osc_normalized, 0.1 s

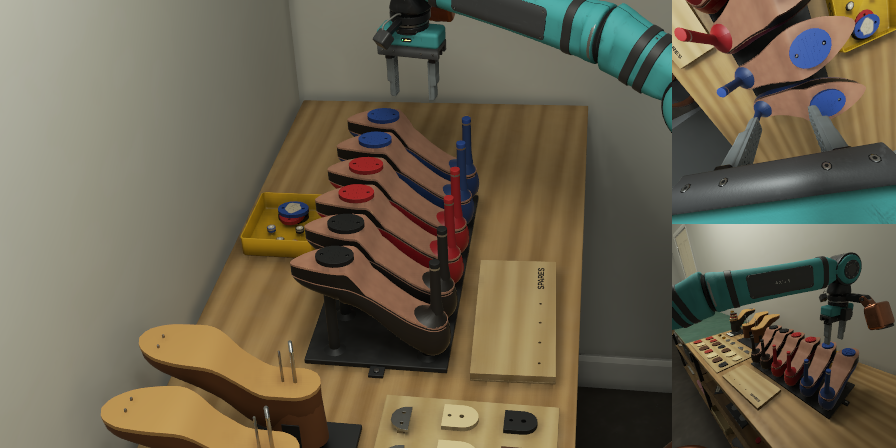R 743 -244 267, 0 0 -100, 100 -7 0, 61. Base. Camera 216 1468 1174, 32 -77 -55, -94 -33 -8

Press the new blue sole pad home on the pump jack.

[-0.108, 0.038, 0.075, 0.000, 0.000, 0.000, -0.48, 0.000, 0.000, 0.000]
